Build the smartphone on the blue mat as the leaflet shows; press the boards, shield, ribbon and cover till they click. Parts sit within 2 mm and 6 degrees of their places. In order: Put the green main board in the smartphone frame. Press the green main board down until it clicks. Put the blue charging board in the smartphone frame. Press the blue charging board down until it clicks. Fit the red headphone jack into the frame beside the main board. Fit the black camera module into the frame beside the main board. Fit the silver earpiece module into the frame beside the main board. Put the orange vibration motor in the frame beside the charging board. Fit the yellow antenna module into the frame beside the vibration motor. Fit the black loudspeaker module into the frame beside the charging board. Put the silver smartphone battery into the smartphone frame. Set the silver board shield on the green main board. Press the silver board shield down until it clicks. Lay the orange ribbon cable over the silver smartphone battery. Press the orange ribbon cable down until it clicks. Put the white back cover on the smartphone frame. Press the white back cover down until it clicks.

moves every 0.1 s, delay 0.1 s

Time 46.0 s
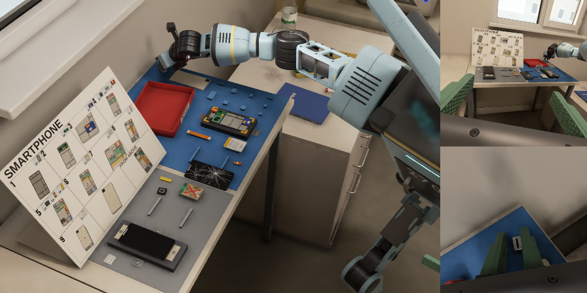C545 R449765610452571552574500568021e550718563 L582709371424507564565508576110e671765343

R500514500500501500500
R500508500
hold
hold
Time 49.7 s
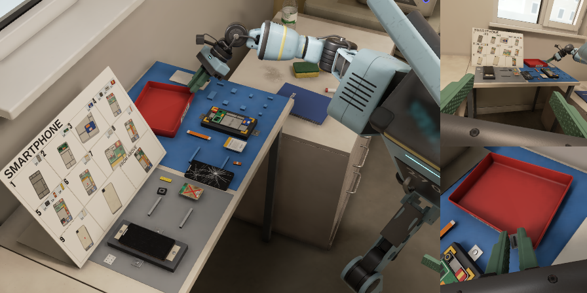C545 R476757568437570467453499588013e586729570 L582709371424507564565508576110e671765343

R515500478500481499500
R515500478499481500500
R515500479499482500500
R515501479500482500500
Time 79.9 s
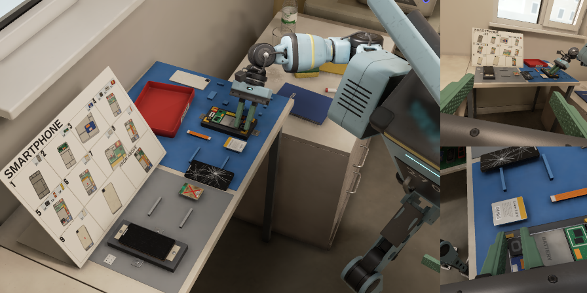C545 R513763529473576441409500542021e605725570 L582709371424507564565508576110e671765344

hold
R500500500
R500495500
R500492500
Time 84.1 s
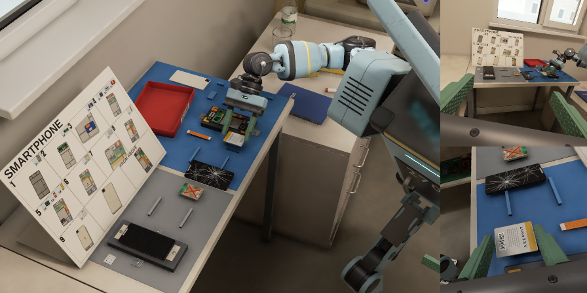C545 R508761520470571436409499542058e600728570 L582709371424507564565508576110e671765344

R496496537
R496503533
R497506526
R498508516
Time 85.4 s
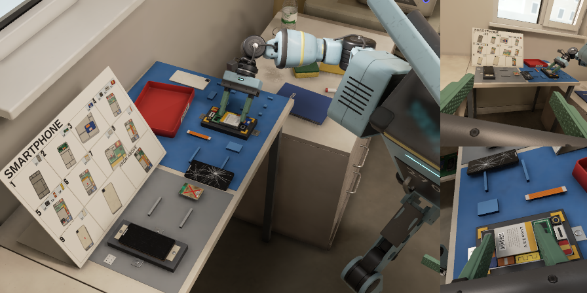C545 R506762539470571436409500542058e600728570 L582709371424507564565508576110e671765344

hold
hold
R499500500
R499500500500500500504
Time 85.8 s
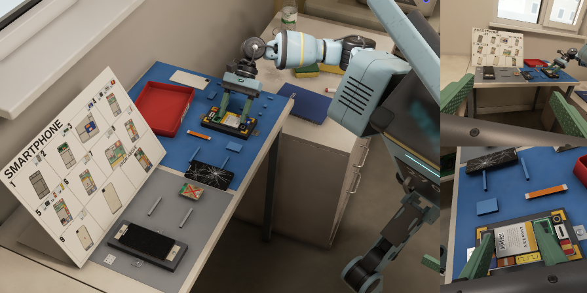C545 R506762539470571436409500542058e600728570 L582709371424507564565508576110e671765344

hold
hold
R501496500
R501492500
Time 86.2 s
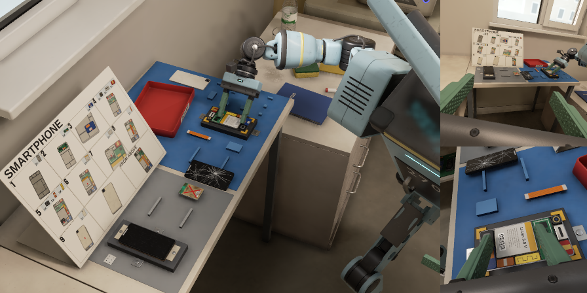C545 R506762539470571436409500542062e599728570 L582709371424507564565508576110e671765344

R500494500
hold
hold
hold
R495494492500500500468
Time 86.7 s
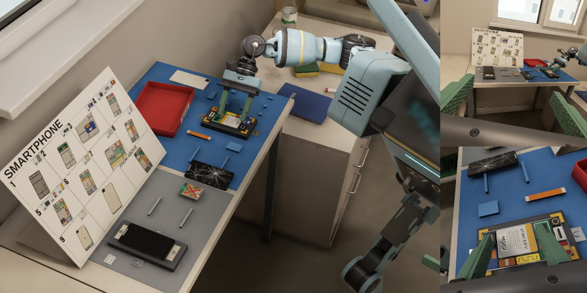C545 R506760539470571436409500542062e599727570 L582709371424507564565508576110e671765344

R489489482
R481491470501499500500
R475497462502499500500
R472499457502500500500e466491503
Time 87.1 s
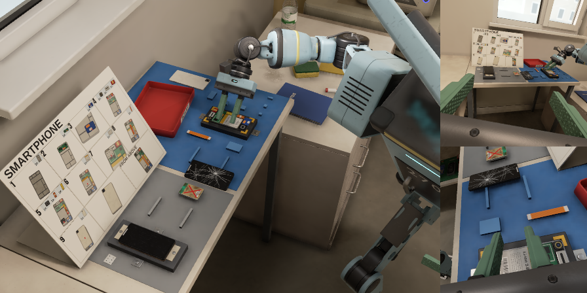C545 R500757529471571436409500542030e595726571 L582709371424507564564508576110e671765344

R472499456
R471499454501500499500
R470500455502500499500
R471500455
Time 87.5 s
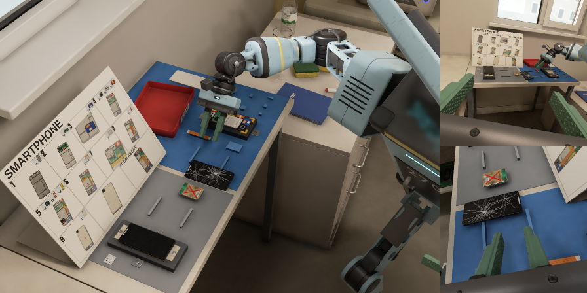C545 R487757510472573438409500542030e578722571 L582709371424507564564508576110e671765344

R472500456501500500500
R471499455501500500500e451479487
R470499455502500500500
R470500455
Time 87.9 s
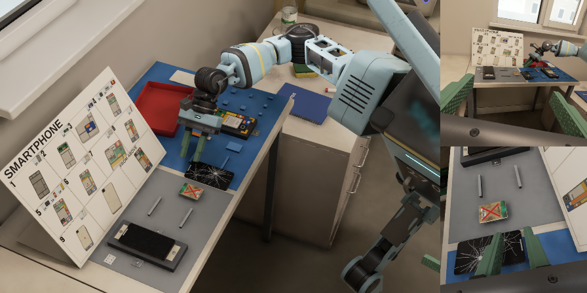C545 R475757490473575439409500541030e558716567 L582709371424507564564508576110e671765344

R470499455501501500500
R471500455501501499500
R471500456502500500500
R470499456502500500500
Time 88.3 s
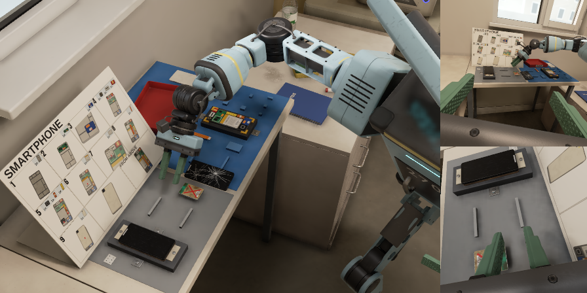C545 R462758470473576441409500542030e537705556 L582709371424507564564508576110e671765343

R470499456
R470499456501500500500
R470500456502500500500e468487450
R470499457502500500500
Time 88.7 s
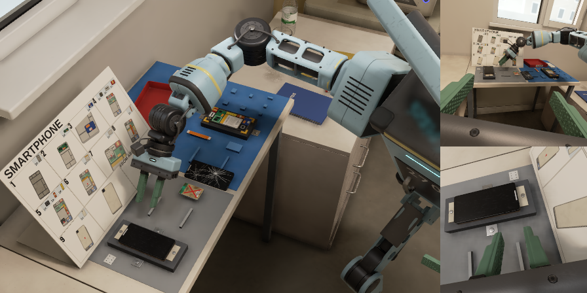C545 R450758451474578443409500541030e520694537 L582709371424507564564508576110e671765343

R470500456502500500500
R470499457
R472500459501501500500
R476503465502501500500
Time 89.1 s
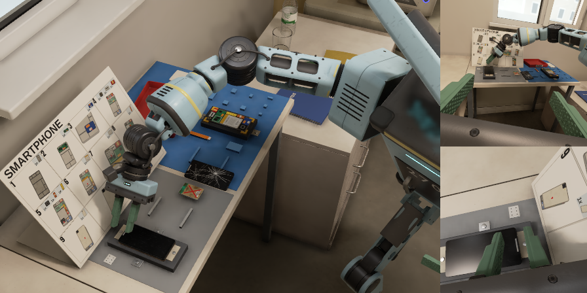C545 R438758432475579444409500541030e510692513 L582709371424507564564508576110e672765344

R481507472
R488512484501500500500
R495514493
R498509498
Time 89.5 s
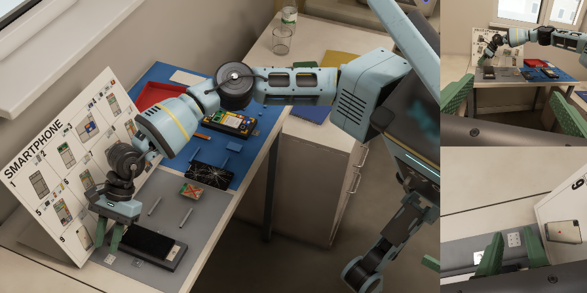C545 R431762421475580446409500541030e506697495 L582709371424507564564508576110e672765344

hold
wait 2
R500500501
hold
R501505499
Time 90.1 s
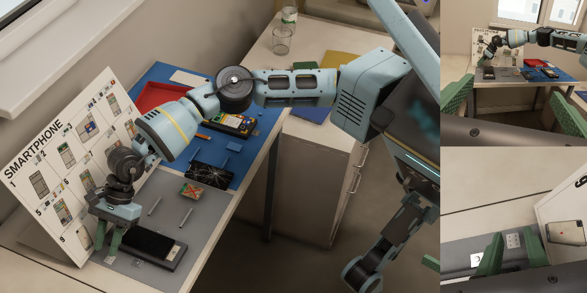C545 R431763421475580446409500542030e506699493 L582709371424507564565508576110e672765344

R503513497500502500500
R503517496500503500500
R502516497
R500511499
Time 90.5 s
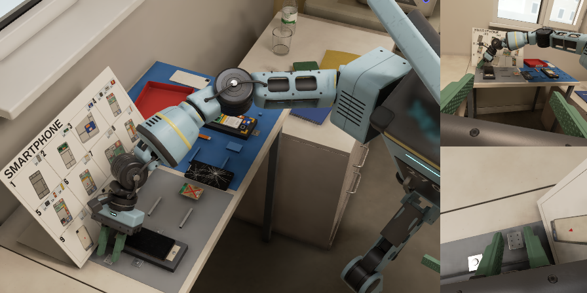C545 R432769420473580446410500544030e506700493 L582709371424507564565508576110e672765344

hold
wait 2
R500503500
R500504500
R500505500
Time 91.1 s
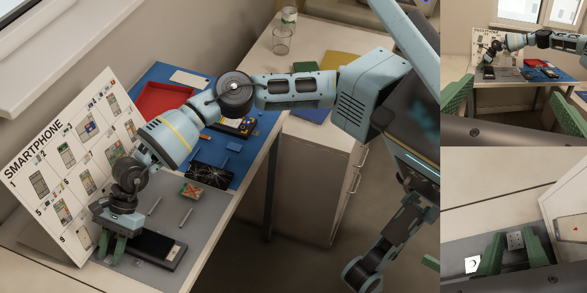C545 R432770420473580446410500544030e506701492 L582709371424507564565508576110e672765344

hold
hold
R500503500
R500501500
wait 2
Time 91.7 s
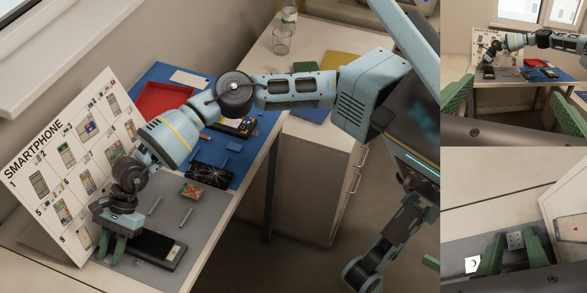C545 R432770420473580446410500544030e506701492 L582709371424507564565508576110e672765344

R500501500500500500490
hold
hold
hold
R500499500
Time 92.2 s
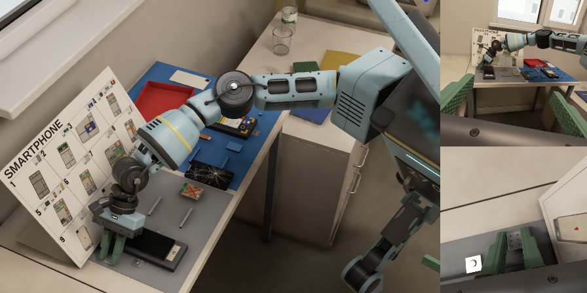C545 R432770420473580446410500544021e506701492 L582709371424507564564508576110e672765344

R500490500
R501479502
R506471512e501481523
R513471524e504479539
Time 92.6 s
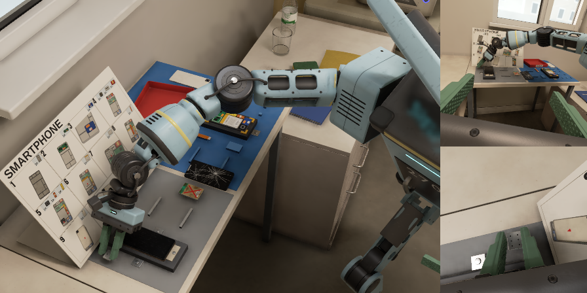C545 R432765420473580446410500544021e506698493 L582709371424507564565508576110e671765344

R519480536
R524493543
R526501547
R526501547499499499500
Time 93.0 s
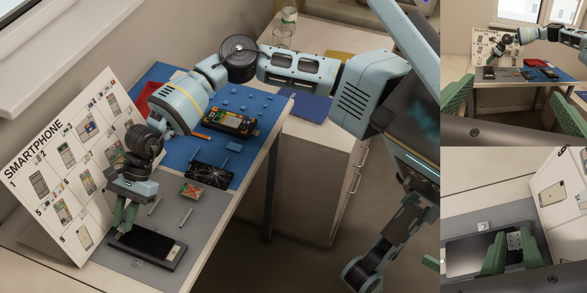C545 R441757437473580447410499544021e510691513 L582709371424507564565508576110e671765344

R526501546
R526501546
R526501546
R525501547
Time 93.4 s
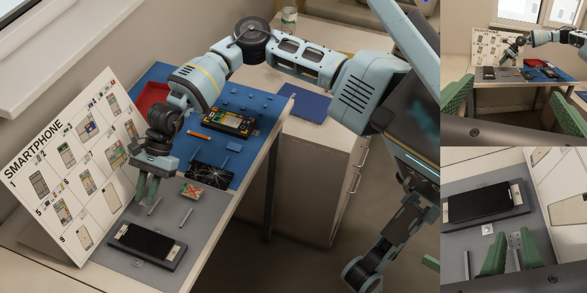C545 R451757457473580446410499544021e519692536 L582709371424507564565508576110e671765344

R525501547500499499500
R525501546
R525501547e540531533
R524501547
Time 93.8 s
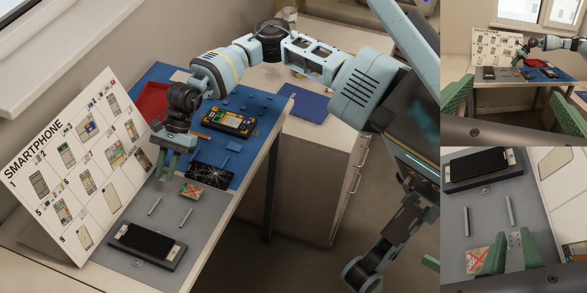C545 R462758478474580446410500543021e535704554 L582709371424507564565508576110e671765344

R524500548
R524500547500499500500
R524501547
R524501547
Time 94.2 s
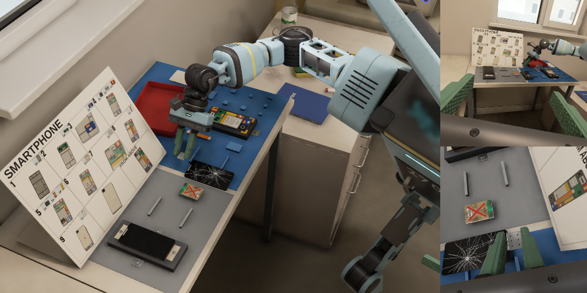C545 R472758498474580446410499543021e553716564 L582709371424507564565508576110e671765344

R525500547e538511511
R524500547e537509509
R524501548
R523501546
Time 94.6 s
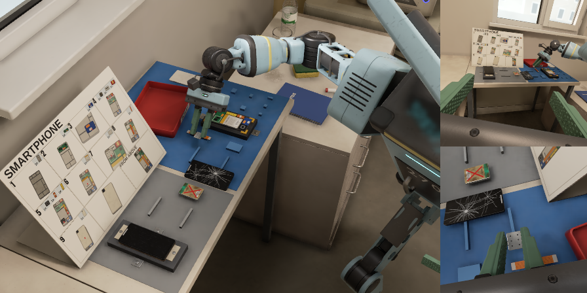C545 R483757519474580446410499543021e570723569 L582709371424507564565508576110e671765344

R522501543500499499500
R519501537
R515504529
R511506522
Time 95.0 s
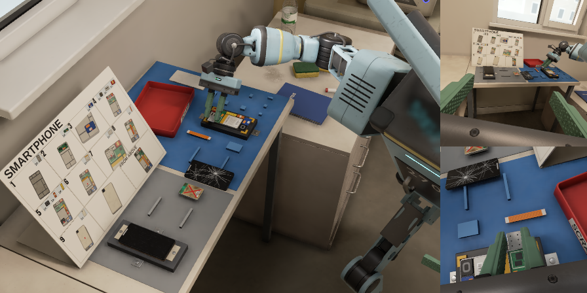C545 R492758536475580445409500542021e582726571 L582709371424507564565508576110e671765343

R507508513
R503507505
R500505501
hold
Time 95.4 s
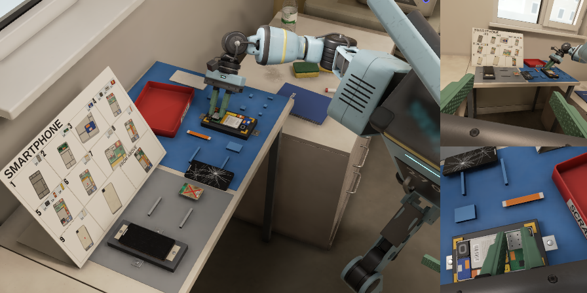C545 R494761541475580445409500542021e585727571 L582709371424507564565508576110e671765343

hold
hold
R500502498
R501504498
R501504499
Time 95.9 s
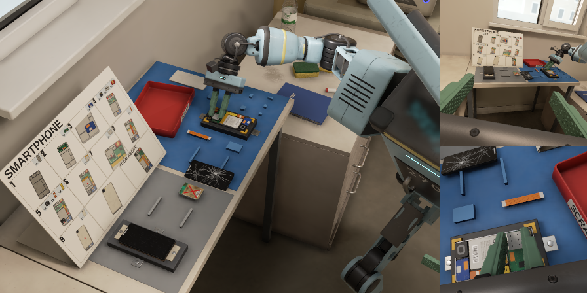C545 R494761541475580445409500542021e585727570 L582709371424507564565508576110e671765343

hold
R500501500
R500501500500500500504
hold
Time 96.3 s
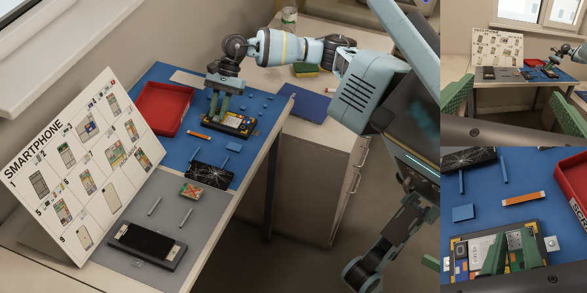C545 R494762541475580445409500542022e586727570 L582709371424507564565508576110e671765343

R500499500
R500495500
R500492500
R500494500
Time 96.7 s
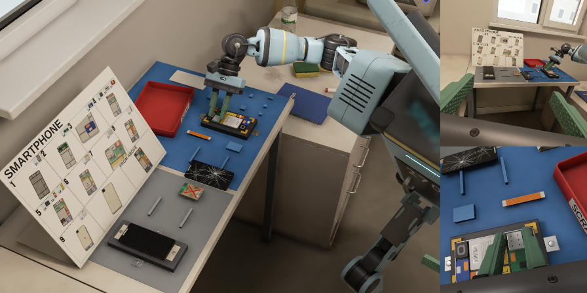C545 R494761541475580445409500542025e586727570 L582709371424507564565508576110e671765343

hold
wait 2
R500500500500500500475
hold
hold
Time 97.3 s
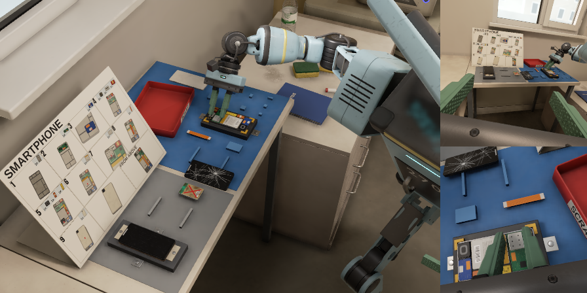C545 R495760541475580445409500542025e585727571 L582709371424507564565508576110e671765343

hold
hold
hold
R500503499
R499507499
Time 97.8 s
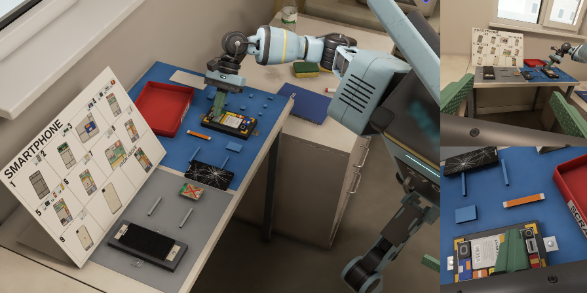C545 R495760541475580445409500542000e585727571 L582709371424507564565508576110e671765343

R499508499
hold
hold
hold
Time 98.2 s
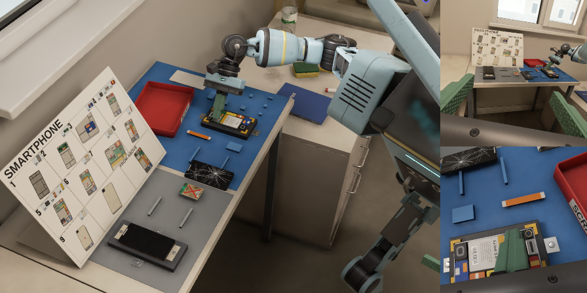C545 R494762540475580445409500542000e585727570 L582709371424507564565508576110e671765343

R501506500
R501509500
R501509500
hold
hold
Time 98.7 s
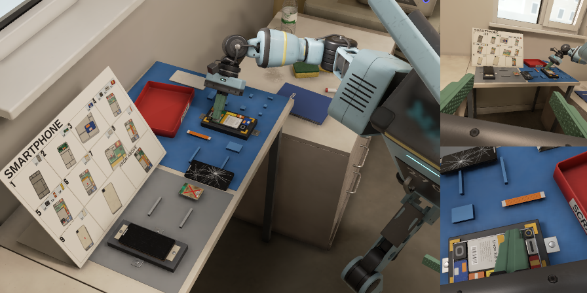C545 R494763540474579445409499542000e586728570 L582709371424507564564508576110e671765344

R500501500
R500495499501501499520
R498490498501504500500
R497488497500509500500
R495491495500514499500
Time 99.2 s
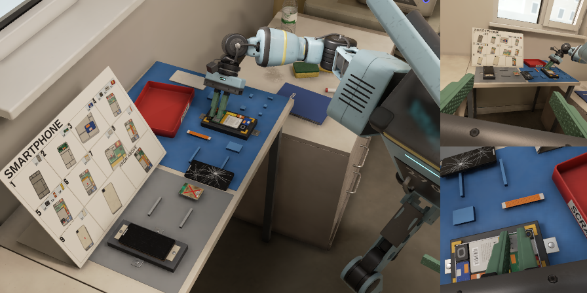C545 R494761540473580446410499544019e586727570 L582709371424507564565508576110e671765343

R493495495501517499500
R493497495501519500500
R494498495500519500500
R494499495500519500500
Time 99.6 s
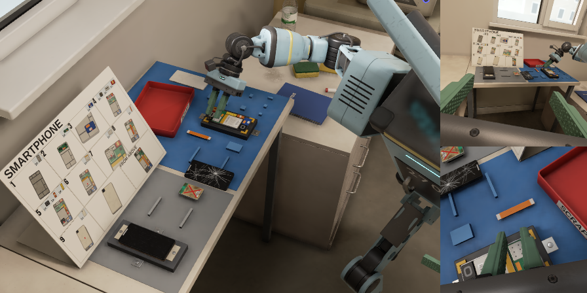C545 R491758538462581455423500564020e589726571 L582709371424507564565508576110e671765343

R494499495500519499500
R494499496501519499500
R494500495501519499500
R494500495500519499500
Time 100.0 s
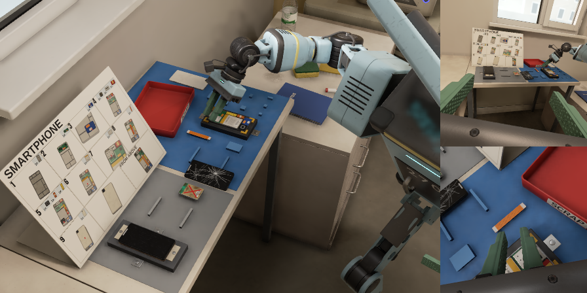C545 R489758536452581468444500583020e590725571 L582709371424507564565508576110e671765343

R493500495500519500500
R493500495500519500500
R494500495500520499500
R495500496500520499500
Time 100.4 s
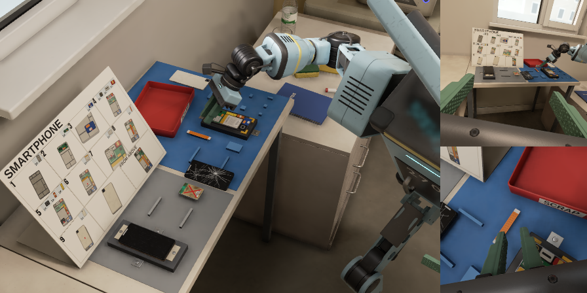C545 R486758534445582483470499595020e588725571 L582709371424507564565508576110e671765343

R494500496500519499500
R494501496500519499500e481497499
R494501496500519499500
R495501496500519499500
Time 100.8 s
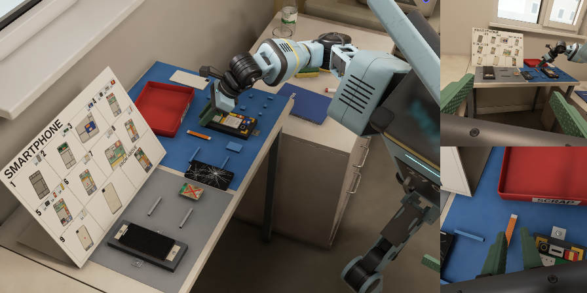C545 R483758532444583500498499600020e581725571 L582709371424507564564508576110e671765343

R495501495499519499500
R495502496499519499500
R496504497500518499500
R497507497500515499500
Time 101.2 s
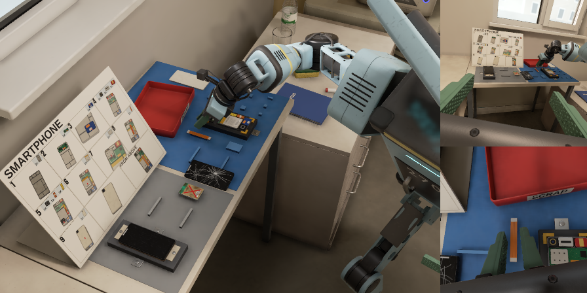C545 R481759530447583514526500596020e571724569 L582709371424507564564508576110e671765343

R497509497500510500500
R498506498500505500500
R500502500e497496500
hold
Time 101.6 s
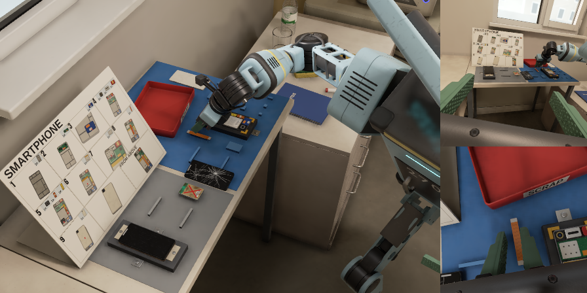C545 R480761529450583523541500591020e565723568 L582709371424507564565508576110e671765343

hold
R500507500
R499514500
R499517501
